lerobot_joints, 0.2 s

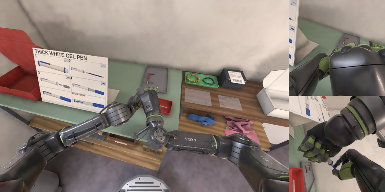R joints 39 25 -80 119 -52 -80 44, 482 -31 152, 88 -28 -38, 48 54 69, 0, tips 15 37 125, 16 57 126, 6 44 68, -10 41 60, -21 40 54. L joints 38 28 -62 122 13 -81 114, 449 -3 77, 18 -64 -74, -89 -43 16, 0, tips 54 -100 78, 23 -46 56, 6 -44 53, -12 -42 46, -29 -42 45. Torso joints 404. Base. Head 0 49. Camera 100 0 570, 66 0 -75, 0 -100 0
{"right_j1.pos": 38.9, "right_j2.pos": 24.9, "right_j3.pos": -80.4, "right_j4.pos": 119.4, "right_j5.pos": -51.8, "right_j6.pos": -79.8, "right_j7.pos": 43.8, "right_grip.pos": 0, "right_thumb_x.pos": 15.0, "right_thumb_y.pos": 36.8, "right_thumb_z.pos": 125.0, "right_index_x.pos": 16.1, "right_index_y.pos": 56.9, "right_index_z.pos": 126.0, "right_middle_x.pos": 6.3, "right_middle_y.pos": 44.1, "right_middle_z.pos": 67.8, "right_ring_x.pos": -9.6, "right_ring_y.pos": 41.4, "right_ring_z.pos": 59.9, "right_little_x.pos": -21.5, "right_little_y.pos": 40.4, "right_little_z.pos": 54.3, "left_j1.pos": 38.4, "left_j2.pos": 28.0, "left_j3.pos": -61.8, "left_j4.pos": 122.1, "left_j5.pos": 13.3, "left_j6.pos": -80.8, "left_j7.pos": 114.3, "left_grip.pos": 0, "left_thumb_x.pos": 53.6, "left_thumb_y.pos": -100.3, "left_thumb_z.pos": 77.9, "left_index_x.pos": 22.8, "left_index_y.pos": -45.7, "left_index_z.pos": 56.1, "left_middle_x.pos": 5.6, "left_middle_y.pos": -44.0, "left_middle_z.pos": 52.6, "left_ring_x.pos": -12.3, "left_ring_y.pos": -41.7, "left_ring_z.pos": 46.3, "left_little_x.pos": -29.0, "left_little_y.pos": -42.4, "left_little_z.pos": 44.7, "t1.pos": 403.7, "forward.pos": 0.0, "left.pos": 0.0, "turn_left.pos": 0.0, "pan.pos": -0.1, "tilt.pos": 48.9}

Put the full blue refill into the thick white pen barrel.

{"right_j1.pos": 38.9, "right_j2.pos": 24.9, "right_j3.pos": -80.4, "right_j4.pos": 119.4, "right_j5.pos": -51.8, "right_j6.pos": -79.7, "right_j7.pos": 43.8, "right_grip.pos": 11, "right_thumb_x.pos": 14.9, "right_thumb_y.pos": 26.8, "right_thumb_z.pos": 124.0, "right_index_x.pos": 15.1, "right_index_y.pos": 66.9, "right_index_z.pos": 125.0, "right_middle_x.pos": 6.3, "right_middle_y.pos": 44.1, "right_middle_z.pos": 69.8, "right_ring_x.pos": -9.6, "right_ring_y.pos": 41.4, "right_ring_z.pos": 61.9, "right_little_x.pos": -21.5, "right_little_y.pos": 40.4, "right_little_z.pos": 56.3, "left_j1.pos": 38.5, "left_j2.pos": 28.0, "left_j3.pos": -61.8, "left_j4.pos": 122.1, "left_j5.pos": 13.3, "left_j6.pos": -80.8, "left_j7.pos": 114.3, "left_grip.pos": 0, "left_thumb_x.pos": 53.6, "left_thumb_y.pos": -100.3, "left_thumb_z.pos": 78.0, "left_index_x.pos": 22.8, "left_index_y.pos": -47.7, "left_index_z.pos": 55.2, "left_middle_x.pos": 5.6, "left_middle_y.pos": -46.0, "left_middle_z.pos": 52.3, "left_ring_x.pos": -12.4, "left_ring_y.pos": -43.0, "left_ring_z.pos": 45.6, "left_little_x.pos": -29.1, "left_little_y.pos": -43.3, "left_little_z.pos": 44.0, "t1.pos": 403.7, "forward.pos": 0.0, "left.pos": 0.0, "turn_left.pos": 0.0, "pan.pos": -0.1, "tilt.pos": 48.9}
